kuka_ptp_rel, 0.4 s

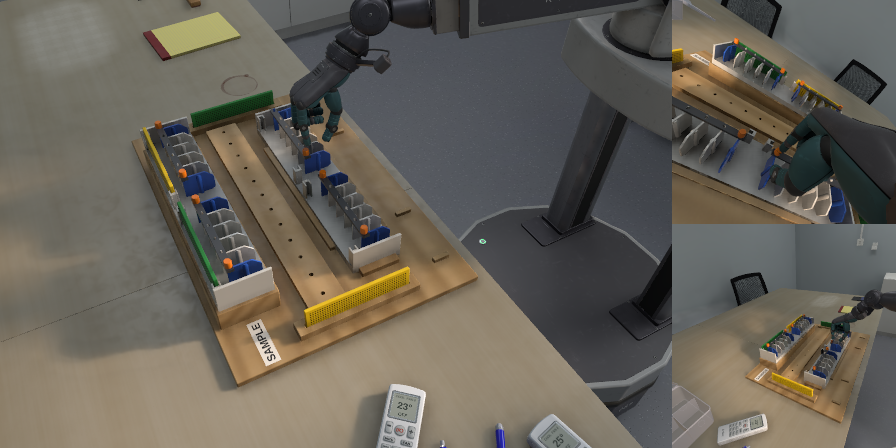R joints 25 81 21 25 -48 -28, 620 -178 105, 5 14 -99, 99 -10 4, 7, tips 15 29 122, 15 66 123, 7 37 87, -9 31 78, -18 32 70. Torso joints 621. Base. Camera 969 598 774, -31 -62 -73, -89 46 -1

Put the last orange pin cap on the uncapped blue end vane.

PTP_REL {A1 -0.01, A2 0.82, A3 -0.8, A4 -0.31, A5 -0.74, A6 0.48}
GRIP(7.0)
